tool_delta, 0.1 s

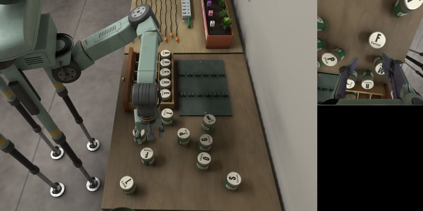R -58 817 444, 0 100 1, -99 0 -14, 66. Base. Camera 930, -3 82 58, 100 3 0

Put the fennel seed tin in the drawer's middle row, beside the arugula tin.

R541517502501501505500 B500500500
